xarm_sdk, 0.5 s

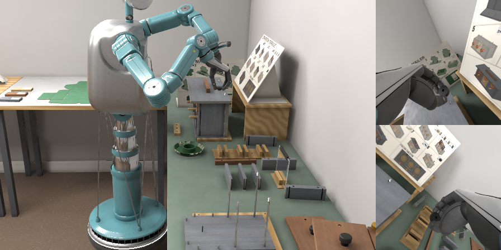R 460 -311 302, 1 0 -100, 100 -1 1, 19, tips 15 29 124, 23 63 125, 6 63 125. L 510 123 279, 25 1 -97, -2 -100 -2, 16, tips 15 -31 124, 24 -66 126, 6 -60 124. Base. Camera 238 -2032 788, 5 93 -36, 100 -4 2
right.set_servo_cartesian([459.9, -310.7, 301.5, 179.5, 0.1, 89.7])
right.set_gripper_position(170)
right.move_thumb(14.8, 28.6, 124.5)
right.move_index(23.4, 63.0, 125.1)
right.move_middle(5.9, 62.5, 125.0)
left.set_servo_cartesian([510.4, 123.2, 279.1, -178.8, -14.3, -1.4])
left.set_gripper_position(146)
left.move_thumb(14.9, -31.2, 123.7)
left.move_index(23.9, -65.9, 125.6)
left.move_middle(6.4, -59.6, 123.8)
base.move(0.0, 0.0, 0.0)

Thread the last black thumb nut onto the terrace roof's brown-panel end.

right.set_servo_cartesian([460.1, -310.9, 301.6, 179.5, 0.1, 89.7])
right.set_gripper_position(36)
right.move_thumb(15.7, 53.7, 115.5)
right.move_index(21.9, 50.4, 121.4)
right.move_middle(5.5, 50.1, 119.5)
left.set_servo_cartesian([510.2, 123.6, 263.4, -178.5, -14.7, -0.9])
left.set_gripper_position(11)
left.move_thumb(19.9, -53.2, 115.7)
left.move_index(20.7, -44.8, 117.6)
left.move_middle(6.3, -57.6, 122.7)
base.move(0.0, 0.1, 0.0)
